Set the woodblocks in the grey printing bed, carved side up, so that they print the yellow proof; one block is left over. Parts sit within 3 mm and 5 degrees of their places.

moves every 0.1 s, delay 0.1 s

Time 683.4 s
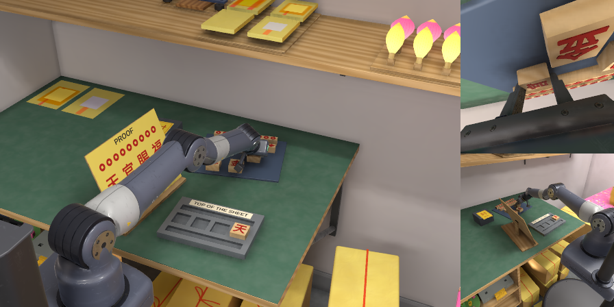C534 R522772661515571569402500521045e471699554

hold
R499489499
R499478498501499500500
R497466493501496500500
R495464484500493500500
R491471473500488500500
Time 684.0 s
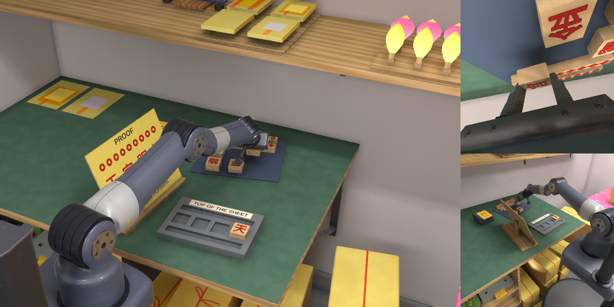C534 R521762659512570570401500517045e471690553

R487483462499483500500
R485492457499481500500
R485496457500481501500
R485500455500481501500
R485501455500481500500
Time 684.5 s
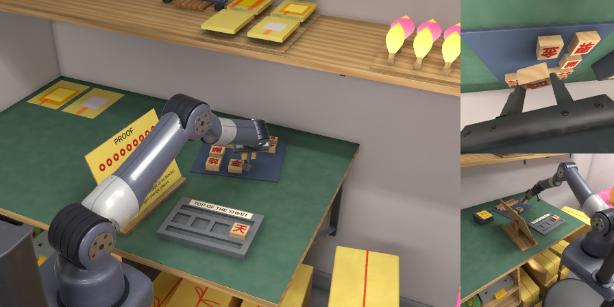C534 R514755639491570570401501486045e475668544

R484501455500480500500
R484501454499480501500
R485502454499481501500
R485502455500481500500
R485502455500481500500
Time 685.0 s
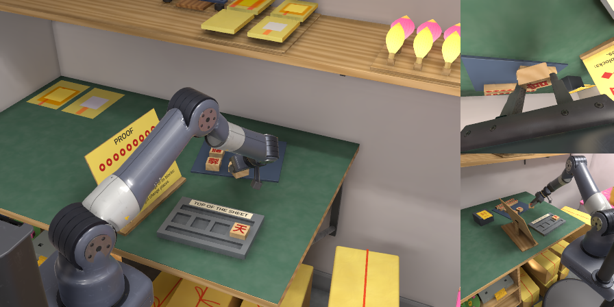C534 R506756615467570563412501453045e479660534

R485502453499480501500
R485503452499480501500
R486502454499481500500
R486502454499481500500
R486502453499481500500
